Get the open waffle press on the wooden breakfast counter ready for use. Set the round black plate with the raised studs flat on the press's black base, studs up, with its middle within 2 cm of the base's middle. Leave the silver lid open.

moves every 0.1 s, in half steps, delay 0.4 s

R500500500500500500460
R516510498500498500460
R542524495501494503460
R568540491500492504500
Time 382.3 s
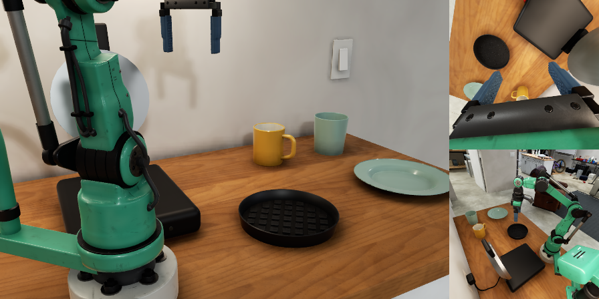C519 R486517422500600500405500532076

R586552490500490504477
R594558490500488504500
R600562488500488504500
R597564489500488504500
R597566489502488505500
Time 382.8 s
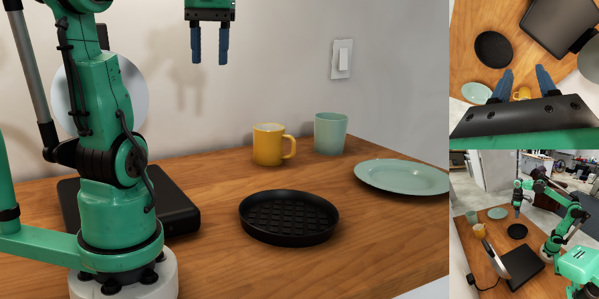C519 R499524421497600500404497527032

R595568488502488505500
R595570488500488504500
R591574488500488504500
R588576489500488504500
R581578490500488504500
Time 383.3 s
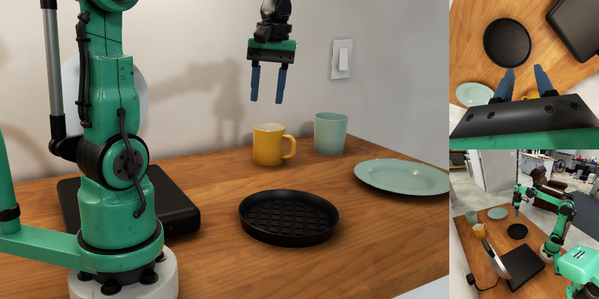C519 R521539418493600501402493518032

R578584491500488504500
R565588492501488503500
R553590493501488503500
R534580493500490504500
R515564496501492503500
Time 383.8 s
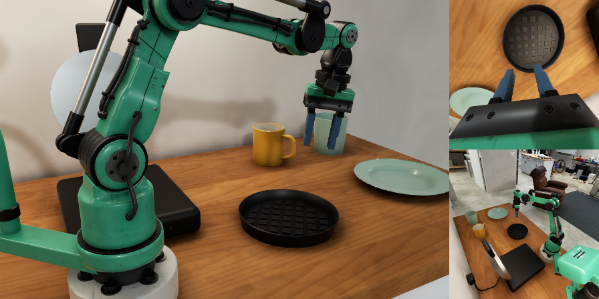C519 R546561415487599500401487506032

R505544498
R500520500500498500500
hold
hold
R499504502
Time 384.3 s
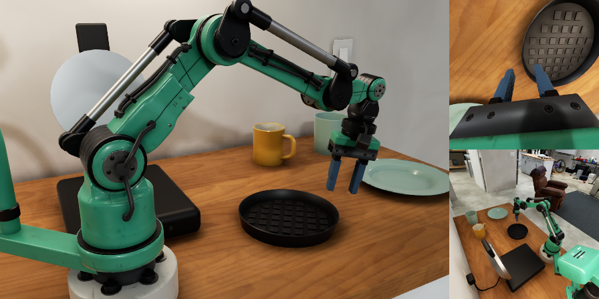C519 R553579414485599500401485498032

R495526502
R491548500
R489550500
R493540501
R496524500
hold
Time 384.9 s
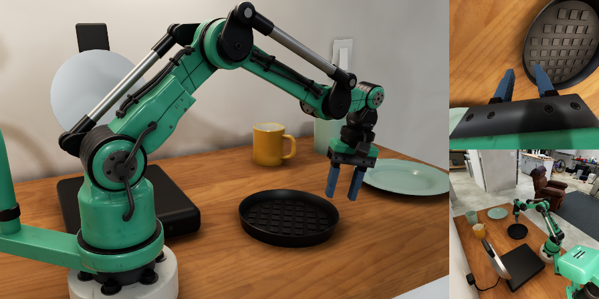C519 R553583414485599499401485498032

hold
hold
R500498500500500500468
hold
hold
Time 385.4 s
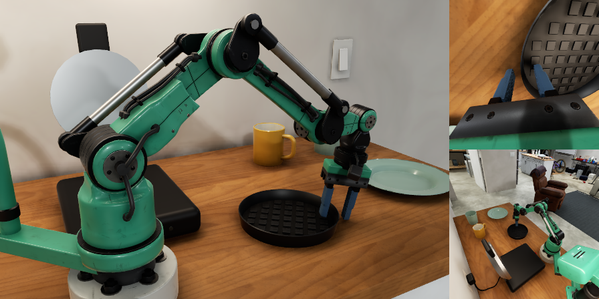C519 R551590414485599499401485498032

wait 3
R500490500
R500474500
R496452500
R488430501
R477424503
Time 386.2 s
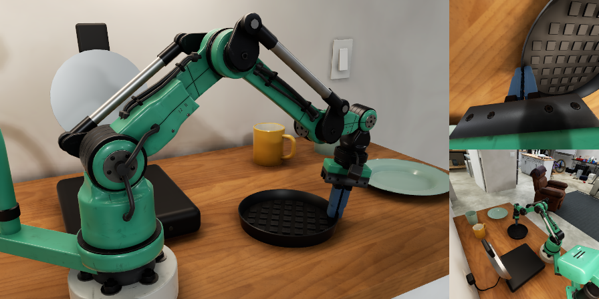C519 R551590414484599499401484498003

R468432503
R468452503
hold
R496494500
hold
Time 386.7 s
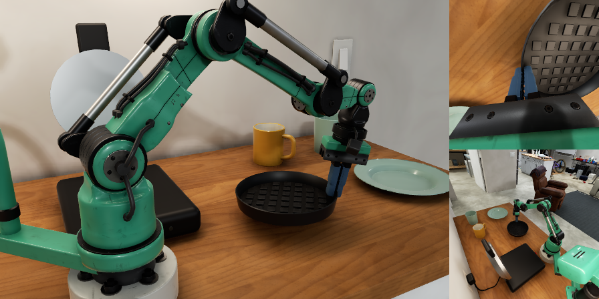C519 R549578414485599499401485498003

R500498500
R486494502500500504500
R459490508
R429486512
R410486515
R399486514
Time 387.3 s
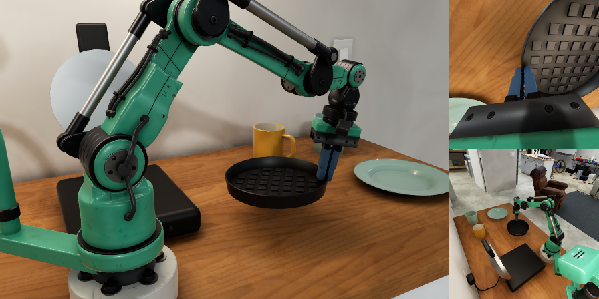C519 R545572414485599499401485498003

R391488513
R391490513
R392492511
R391494508
R389498508
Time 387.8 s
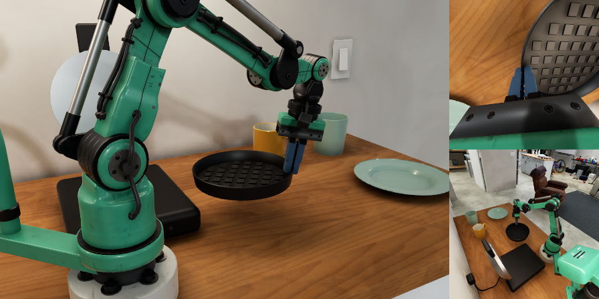C519 R525569417485599500401485498003

R393502505
R390508501
R400514499
R416522497
R438526496
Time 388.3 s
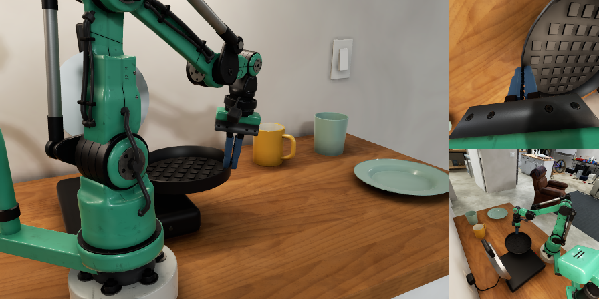C519 R497568420485599500401485498003

R460530497
R478528501
R489522504
R495514502
R499506502
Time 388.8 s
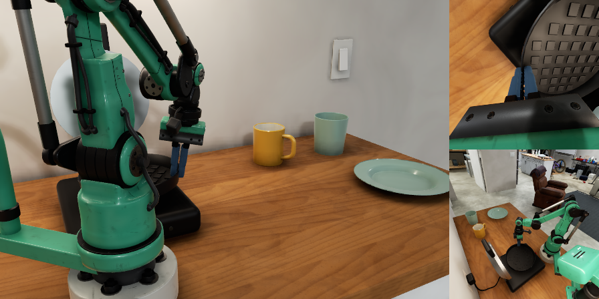C519 R476574419485599500401485498003

hold
hold
hold
R500502500501500498529
hold
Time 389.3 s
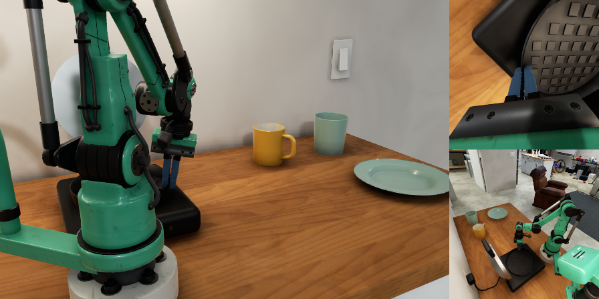C519 R474578419484599500401484498003

hold
hold
hold
hold
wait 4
R502488501
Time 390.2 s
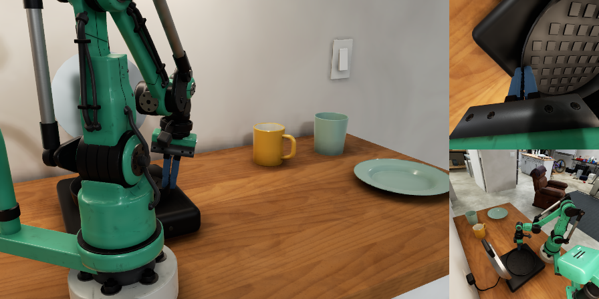C519 R474578419484599500401484498003

R506468501
R515442500
R524420500
R529414500
R529422500
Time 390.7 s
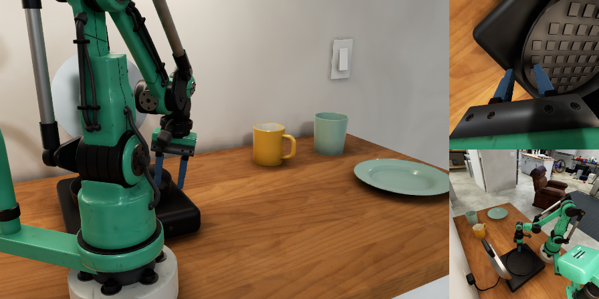C519 R474576420484599500401484498032

R522448501
R511476500
hold
hold
hold
